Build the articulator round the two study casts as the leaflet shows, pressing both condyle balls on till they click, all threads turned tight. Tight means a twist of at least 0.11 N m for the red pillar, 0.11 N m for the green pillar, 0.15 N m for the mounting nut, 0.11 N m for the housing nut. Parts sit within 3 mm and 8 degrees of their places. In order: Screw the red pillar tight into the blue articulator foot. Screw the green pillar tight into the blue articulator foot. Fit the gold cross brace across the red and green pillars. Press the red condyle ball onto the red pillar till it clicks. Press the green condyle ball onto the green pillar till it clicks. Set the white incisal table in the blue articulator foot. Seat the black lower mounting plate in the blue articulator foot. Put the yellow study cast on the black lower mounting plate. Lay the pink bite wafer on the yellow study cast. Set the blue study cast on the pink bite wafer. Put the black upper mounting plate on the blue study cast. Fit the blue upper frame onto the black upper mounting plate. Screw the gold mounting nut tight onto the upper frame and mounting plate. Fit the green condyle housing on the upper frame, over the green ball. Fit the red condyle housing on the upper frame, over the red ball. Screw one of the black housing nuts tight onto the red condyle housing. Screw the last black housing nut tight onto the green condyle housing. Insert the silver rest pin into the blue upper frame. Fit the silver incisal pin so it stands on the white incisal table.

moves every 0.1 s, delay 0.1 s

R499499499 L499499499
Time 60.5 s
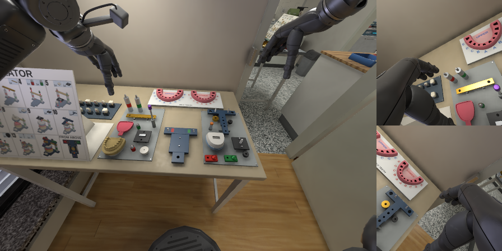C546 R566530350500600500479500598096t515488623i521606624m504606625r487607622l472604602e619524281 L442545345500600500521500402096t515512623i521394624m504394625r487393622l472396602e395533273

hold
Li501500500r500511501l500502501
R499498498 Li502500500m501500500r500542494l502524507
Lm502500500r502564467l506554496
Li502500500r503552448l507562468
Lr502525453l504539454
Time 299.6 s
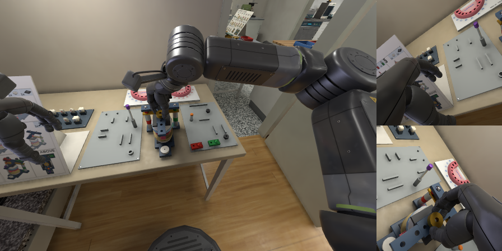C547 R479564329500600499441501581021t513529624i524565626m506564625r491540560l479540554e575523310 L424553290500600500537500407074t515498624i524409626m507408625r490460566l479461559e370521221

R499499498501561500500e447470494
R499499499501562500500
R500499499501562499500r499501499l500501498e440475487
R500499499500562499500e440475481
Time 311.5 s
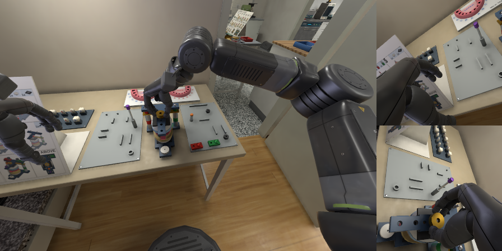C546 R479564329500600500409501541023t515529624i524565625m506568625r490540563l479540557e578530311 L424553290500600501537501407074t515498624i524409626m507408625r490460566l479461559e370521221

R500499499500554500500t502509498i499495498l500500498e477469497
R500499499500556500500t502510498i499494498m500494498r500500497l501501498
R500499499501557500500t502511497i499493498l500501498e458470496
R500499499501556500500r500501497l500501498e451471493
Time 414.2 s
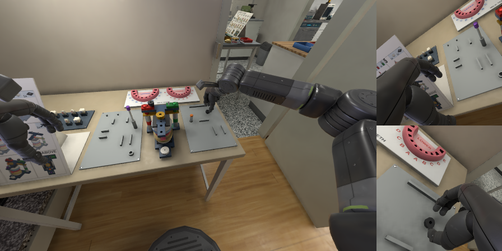C546 R528590375500600500479500598032t515523624i524570626m506571625r490540566l478539560e598539304 L424554291500600501537501407074t515498624i524409626m507408625r490460566l479461559e370521221

R500512500
R500515499
R500512499
R500506499
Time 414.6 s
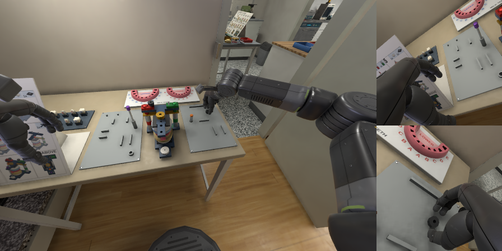C546 R528595375500600500479500598032t515523624i524570626m506571625r490540566l478539560e598541305 L424554291500600500537501407074t515498624i524409626m507408625r490460566l479461559e370521221

hold
hold
Rt500504500i500496500m500497500
Rt500506500i500494500m500495500
Ri500494500
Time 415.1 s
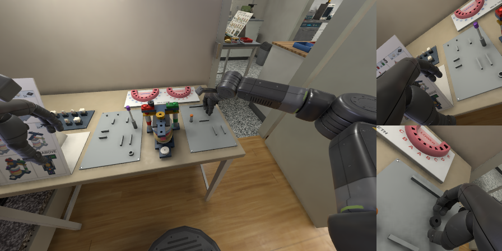C546 R528596375500600500479500598032t515523624i524570626m506571625r490540566l478539560e598542305 L424554291500600501537501407074t515498624i524409626m507408625r490460566l479461559e370521221

Rt500505500i500494500m500495500
Rt500504500i500494500m500495500
Rt500504500i500494500m500495500
Rt500500499i500498500m500495500
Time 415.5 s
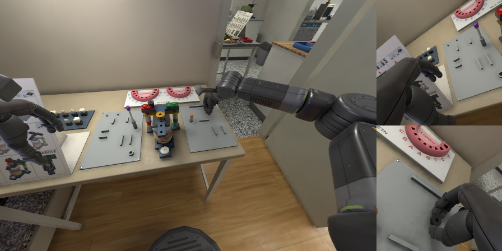C546 R528596375500600500479500598018t515530625i524562626m506564625r490540566l478539560e598542305 L424554291500600501537501407074t515498624i524409626m507408625r490460566l479461559e370521221

Rt500502500i500497500m500499500
Rt501508498i499496498m500498499r500500499l501500499
Rt501514497i499493498m500497498r500500497l501500497
Rt502517495i498492497m499494497
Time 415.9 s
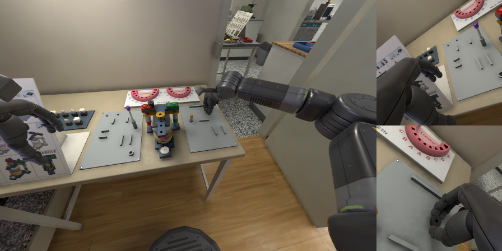C546 R528596375500600500479500598016t515530625i524560626m506561626r490540566l478539560e598542305 L424554291500600501537501407074t515498624i524409626m507408625r490460566l479461559e370521221

Rr500500497
Ri498491497m499492497r500500497l501501497
hold
Rr500500497
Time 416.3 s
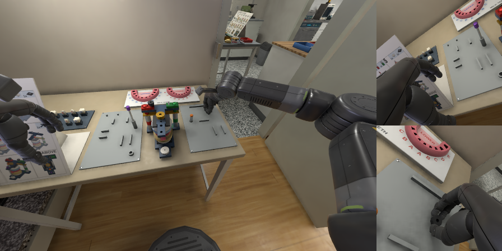C546 R528596375500600500479500598013t514532624i524559626m506562625r490540562l479539556e598542305 L424554291500600501537501407074t515498624i524409626m507408625r490460566l479461559e370521221

Rr500500497l500500498
R501494499
R501486499r500501497l500500498
R499476498500499500500
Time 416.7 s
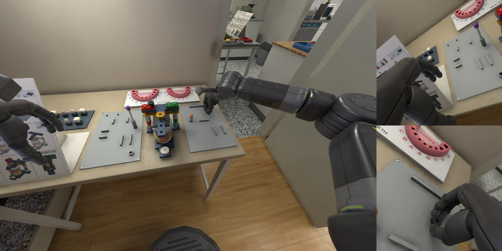C546 R528595375500600500479500598013t514532624i524559626m506561625r490540559l479540553e598542305 L424554291500600501537501407074t515498624i524409626m507408625r490460566l479461559e370521221

R496467497500498500500e497483500
R487460492500495500500r499501499l500501499
R476458485500493500500
R466462478500490500500
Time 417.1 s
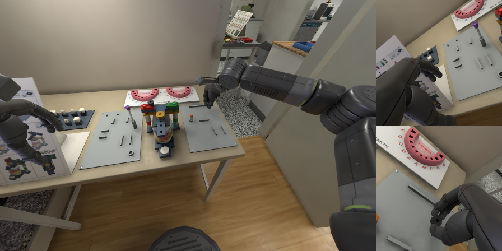C546 R526584374500600500476500597013t514532624i524559626m506561625r490541557l479540552e597536304 L424554291500600500537501407074t515498624i524409626m507408625r490460566l479461559e370521221

R460465474500489500500r500501499l500501499
R458469473500489500500
R457470473500489500500e478481506
R458470473500489500500
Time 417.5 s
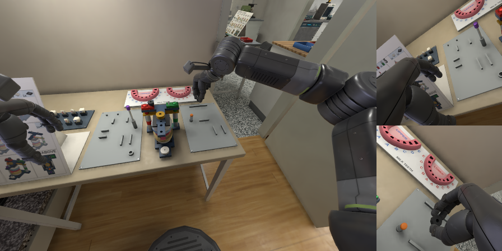C546 R511570365500600500463500593013t514532624i524559626m506561625r490542556l478542551e592530306 L424554291500600501537501407074t515498624i524409626m507408625r490460566l479461559e370521221

R458469474500490500500
R461472475499490500500
R464475476499491500500
R469481479500492501500
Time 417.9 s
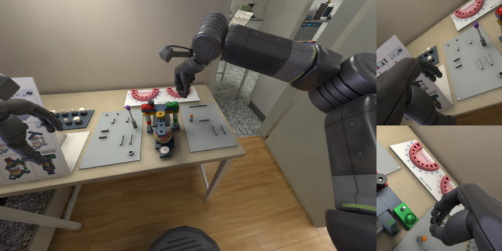C546 R495559354500600500450500587013t514532624i524559626m506561625r490542556l478542551e582523308 L424554291500600501537501407074t515498624i524409626m507408625r490460566l479461559e370521221

R473489482500493501500
R481499487500495500500
R491508493e493500502
R499510498
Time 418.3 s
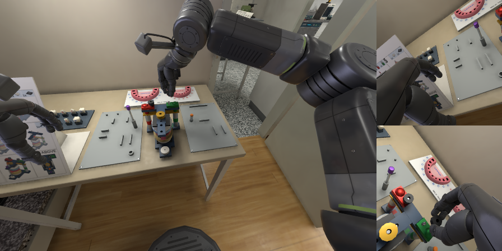C546 R484554347500600499442501582013t514532624i524559626m506561625r490542556l478542551e574521310 L424554291500600501537501407074t515498624i524409626m507408625r490460566l479461559e371521221

R502506500500500501500
hold
R501499499
hold
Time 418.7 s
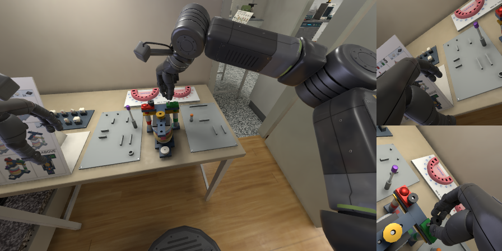C546 R483557347500600500442500581013t514532624i524559626m506561625r490542556l478542551e575521310 L424554291500600500537500407074t515498624i524409626m507408625r490460566l479461559e370521221

hold
hold
hold
R502500499
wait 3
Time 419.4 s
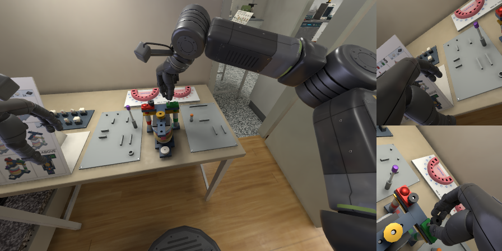C546 R483557347500600499442500581013t514532624i524559626m506561625r490542556l478542551e575521310 L424554291500600501537501407074t515498624i524409626m507408625r490460566l479461559e370521221

hold
R501501499
R501503499
R501505499
R501505499
R501505499
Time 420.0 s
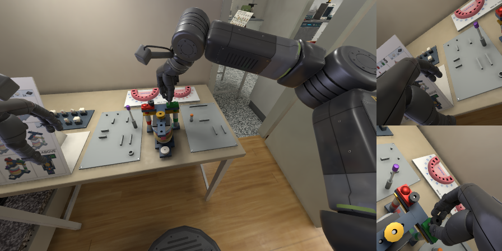C546 R483559347500600499442500581013t514532624i524559626m506561625r490542556l478542551e575522310 L424554291500600501537501407074t515498624i524409626m507408625r490460566l479461559e370521221

R502505499
R502505499
R501505499
hold
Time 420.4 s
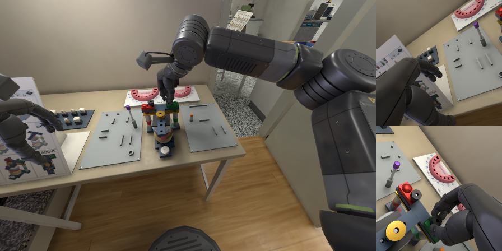C546 R484561347500600500442500581013t514532624i524559626m506561625r490542556l478542551e575523310 L424554291500600501537501407074t515498624i524409626m507408625r490460566l479461559e370521221

hold
hold
Rt501514496r500501500
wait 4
R501500499500503500500
R501500499500522500500
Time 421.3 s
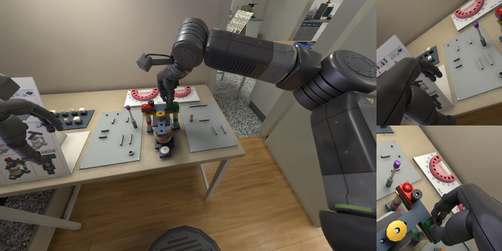C546 R483562347500600500442500582013t514532624i524559626m506561625r490543556l478542551e575524311 L424554291500600501537501407074t515498624i524409626m507408625r490460566l479461559e370521221

R501500499500544499500e471478498
R500499499500557499500
R500499500501561499500
R501500500501561500500
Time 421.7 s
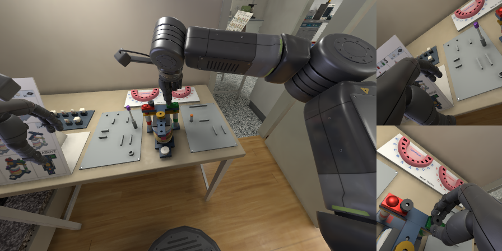C546 R483562347500600499485501599013t513532624i524559626m506562625r490543556l478542551e566518310 L424554291500600501537501407074t515498624i524409626m507408625r490460566l479461559e370521222

R501500499501561500500e443488493
R501500499500561499500e438483486
R501499499500561499500t504515496i499493498e438487483
R501499499500556499500
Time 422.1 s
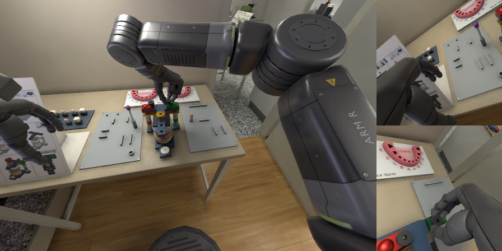C546 R483562347500600499570501571013t513532624i524558626m506562625r490543556l478542551e545512307 L424554291500600501537501407074t515498624i524409626m507408625r490460566l479461559e371521222

R501501499500552499500e449505484
R501500499500539500500t501507498i499496498m500496498e457499483
R501498499501521500500t499500500i499500500m500500501
Rt499499500i500501500m500501500
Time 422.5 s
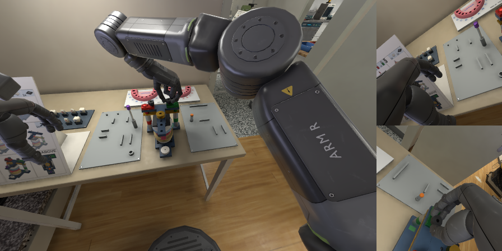C546 R484562347500600500599500517014t514532625i524559626m506562625r490543556l478542551e526512301 L424554291500600501537501407074t515498624i524409626m507408625r490460566l479461559e371521222

R501500498t500498500i500501500m500501500
R501500498500487500500t500498500i500502500m500502500e511498504
R501500498500466500500t500498500i500503500m500503500e534496511
R502497499500449501500t500497500i500504500m500504500e547485509
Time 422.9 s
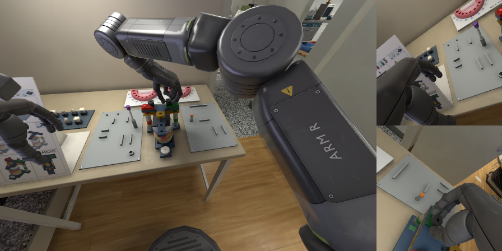C546 R484562347500600500597500526018t513529625i524562626m506564626r490543556l478542551e525511301 L424554291500600500537500407074t515498624i524409626m507408625r490460566l479461559e371521222

R502497499500441501500m500502500
R502498498500440500500i500501500
R501499498500441500500t501500500i500502500m500499500r500498503l500498504
R501499499500441501500r500497504l500499503
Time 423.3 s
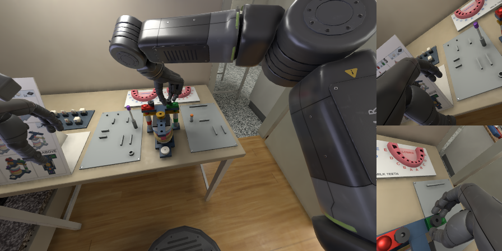C546 R484562347500600500550500587024t513527625i524565626m506567626r490543556l478542551e545506304 L424554291500600501537501407074t515498624i524409626m507408625r490460566l479461559e371521222

R502499499500440501500t502501500r500499505l501498506
R502499499500440501500r500499503e555519505
R502499499500441501500l500500503
R502499500500443501500t500506500i500493500m501495500r500499505l500500503
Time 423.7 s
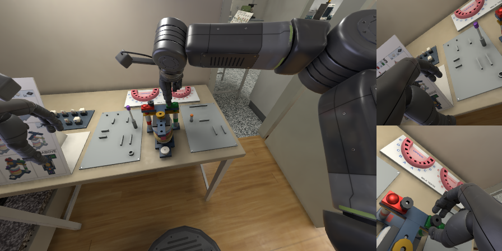C546 R483562347500600500471500596024t515527625i524566626m506566626r490541561l479539557e566510307 L424554291500600501537500407074t515498624i524409626m507408625r490460566l479461559e370521222

R502499500500446501500e526530506
R502499501500454501500t500506500i500493500m500494500
R501499501500470501500t500502499i499497499m500499499
R501499500500492501500t501507497i499495498m500497498r500500499
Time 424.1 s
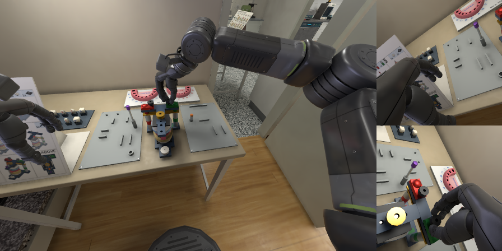C546 R484562347500600500417500556015t515531625i524561626m506562626r490540566l478539559e578521309 L424554291500600500537500407074t515498624i524409626m507408625r490460566l479461559e370521221

R501499499499518500500t501513495i498493497m500495497r500500497l501500497
R501499498499538500500t500512497i499494498e490474493
R500499498500549500500r500500497
R500499499501555500500t502511497i499494498r500500497l501500498
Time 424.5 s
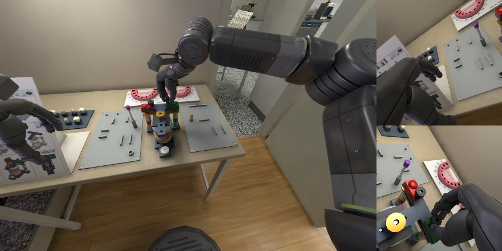C546 R484562347500600499429501571013t514532624i524560626m506561625r490540564l479539557e577518308 L424554290500600501537501407074t515498624i524409626m507408625r490460566l479461559e370521221

R500500500500558500500t503513496i499493498m499494498l501500498e457473495
R500500500500560499500t503514496r500500497l500500498
R500499500500561499500r500500497l500500498
R500499499501561499500l500500498e439492495
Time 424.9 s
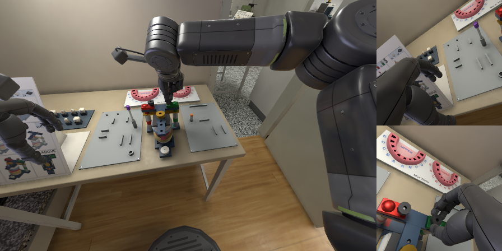C546 R483562347499600499508501600013t514533624i525560626m506561625r490540560l479539555e563508306 L424554291500600501537501407074t515498624i524409626m507408625r490460566l479461559e370521222

R501499499500561499500r500501498l500501498
R501498499500561499500
R501499499500558500500e448524501
R501500499500554499500r499501499l500501499e449520495
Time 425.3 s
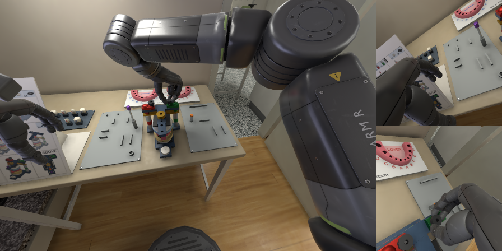C546 R484562347500600500578500562012t514533624i525560626m506561625r490540558l479540552e541507304 L424554291500600501537501407074t515498624i524409626m507408625r490460566l479461559e371521222

R501501499499546500500t502510497i498495498m500496498r500501499e452507486
R500498499500528500500t501503499i500498499m500499499r500500499
Rt500499500i500501500m500501500r500499501l500499501
Rt500498500i500501500m500501500l500499501
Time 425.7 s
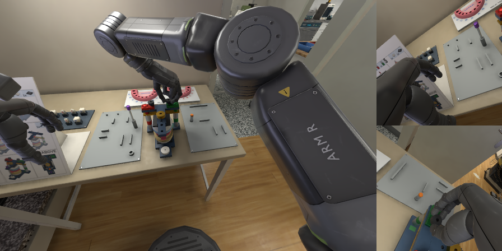C546 R483562347500600501599500515014t514532624i525561626m506562625r490541557l478541552e525511300 L424554291500600501537501407074t515498624i524409626m507408625r490460566l479461559e371521222

R502500499499494500500t500498500i500502500m500502500r500500501
R502500499499474500500t500498500i500502500m500502500e524497509
R501499499500454500500t500497500i500504500m500504500
R502498499500443501500i500503500m500502500e551481506
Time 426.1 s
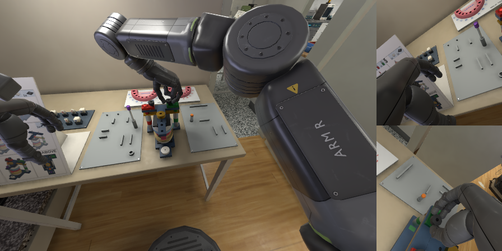C546 R484562347501600500596500527018t513530624i525563626m506564625r490540558l478540553e527511301 L424554291500600501537501407074t515498624i524409626m507408625r490460566l479461559e371521222

R502498498500440501500t501498500i500503500r500500502l501500502
R502498497500440500500i499501500r500500504l500500502
R501499498500441500500m501500500l501498503
R501499499500441501500t501500500l501498503
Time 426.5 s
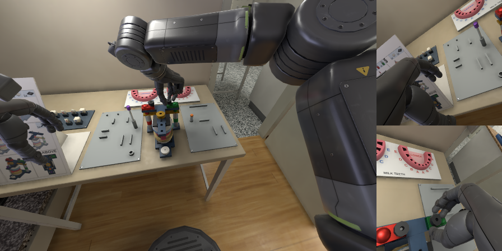C546 R484562347500600500539500592023t514528624i524566626m506566625r491540561l478540554e548505304 L424554291500600501537501407074t515498624i524409626m507408625r490460566l479461559e371521222

R502499499499440501500r500500502l501498503
R503499499500441501500r500500502l500500502
R502499500500441501500t500503500i500495500m500497500r500500504l500501503e542527505
R502500500500445501500t500505500i500494500m500495500
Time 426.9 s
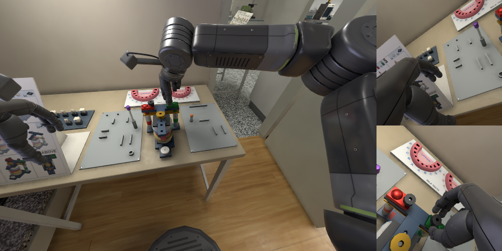C546 R483562347500600500469500595023t515528624i524566626m507566625r491540563l479538557e569512307 L424554291500600501537501407074t515498624i524409626m507408625r490460566l479461559e370521222

R501499501500449501500i500494499
R501499500500463501500t500504500i500493499m500495500
R501499500500481501500t500503499i499497499m500499500
R501499499499508500500t501509497i499495498m500498498r499500498l500500498
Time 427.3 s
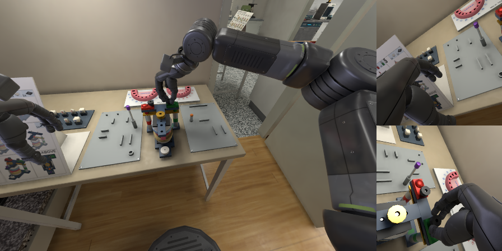C546 R483562347500600500415500553015t515530625i524560626m506561626r491540566l479539560e578522309 L424554291500600500537500407074t515498624i524409626m507408625r490460566l479461559e370521221

R501500499499531500500t501514495i498494497m499496497r500500497e494479494
R501499498500546500500i499493498l501500497
R500499499501554500500m500494498r500500497
R500499499500557500500i499492498r500500497l501501497e461472495
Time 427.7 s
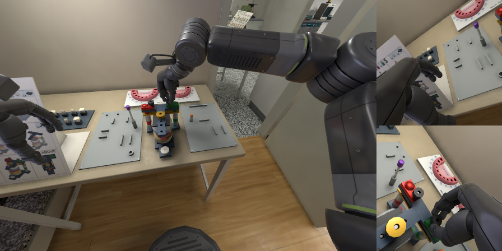C546 R484562347500600499444500583013t515533624i524560625m506561624r490540563l479539557e576516308 L424554291500600501537501407074t515498624i524409626m507408625r490460566l479461559e370521221

R500499500500559500500
R500499500500561500500r500500497l500500498e444481495
R500499500500561499500r500500497l500500498
R500498499500561499500e439496494
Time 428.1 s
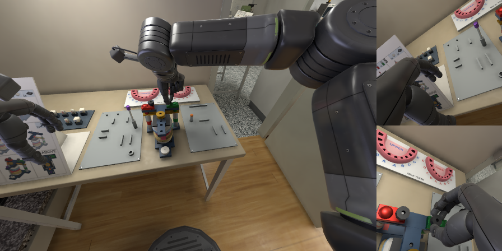C546 R483562347499600499510501599013t514532624i524560625m507561625r490540561l479540555e559507306 L424554291500600500537501407074t515498624i524409626m507408625r490460566l479461559e370521222

R501499499500560499500r500501497l500501498
R500498499500560500500e444519499
R501500499500556500500
R501501499499551499500t503513496i498494498r499501499l500501499e450513488
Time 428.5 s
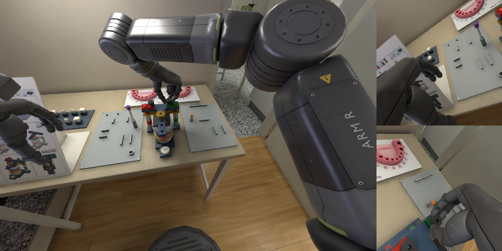C546 R483562347499600501585500553013t514532624i524559625m507561625r491541557l479541552e538508304 L424554291500600501537501407074t515498624i524409626m507408625r490460566l479461559e371521222

R501500498499536500500e460501485
R499497498500518500500
Rr500502499
R501499499
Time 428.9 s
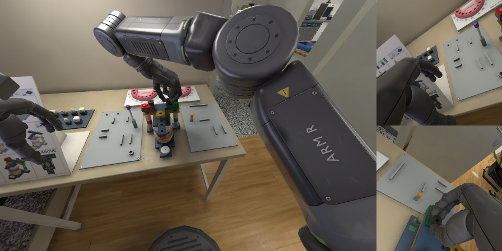C546 R484562347501600501599499514013t515532624i524560625m507561625r490542556l478542551e524511300 L424553290500600501537501407074t515498624i524409626m507408625r490460566l479461559e371521222

hold
hold
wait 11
R501499499500499501500t503511497
Rt501505499i499497499m500498499
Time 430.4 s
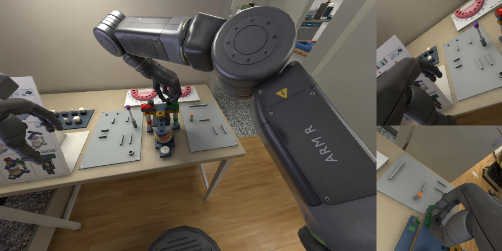C546 R483562347500600500599499514013t515532624i524560625m507561625r490543556l478542551e523511300 L424553290500600501537501407074t515498624i524409626m507408625r490460566l479461559e371521221

R501499499500499500500t500499500i500501500m500501500
R501499499500495500500
R501500499500477500500t500498500i500501500m500502500e522497508
R502499499500456500500t500498500i500502500m500502500
